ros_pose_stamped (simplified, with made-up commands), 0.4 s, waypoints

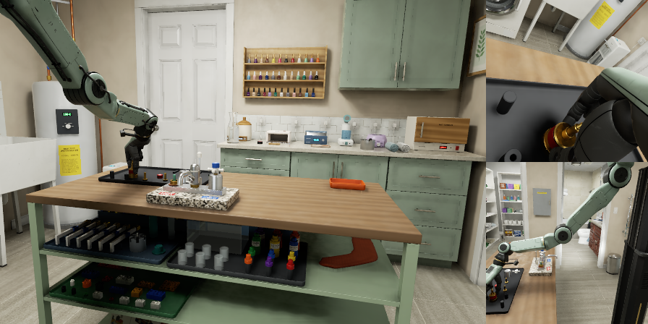R 715 171 861, 0 1 -100, 51 86 0, 18, tips 20 31 149, 20 82 150, 8 54 76, -13 52 68. Base. Camera -400 -786 1143, 92 35 -17, 36 -93 2
pose: {position: {x: 0.7150, y: 0.1706, z: 0.8614}, orientation: {x: -0.263, y: -0.965, z: -0.003, w: 0.002}}
gripper: {position: 0.0182}
thumb: {thumb_x: 0.0199, thumb_y: 0.0305, thumb_z: 0.1486}
index: {index_x: 0.0200, index_y: 0.0818, index_z: 0.1499}
middle: {middle_x: 0.0085, middle_y: 0.0538, middle_z: 0.0761}
ring: {ring_x: -0.0134, ring_y: 0.0522, ring_z: 0.0677}
base: {forward: 0.0000, left: 0.0000, turn_left: 0.000}

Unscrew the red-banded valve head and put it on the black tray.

pose: {position: {x: 0.7148, y: 0.1706, z: 0.8632}, orientation: {x: -0.267, y: -0.964, z: -0.003, w: 0.002}}
gripper: {position: 0.0256}
thumb: {thumb_x: 0.0199, thumb_y: 0.0244, thumb_z: 0.1483}
index: {index_x: 0.0200, index_y: 0.0885, index_z: 0.1500}
middle: {middle_x: 0.0085, middle_y: 0.0529, middle_z: 0.0811}
ring: {ring_x: -0.0134, ring_y: 0.0502, ring_z: 0.0727}
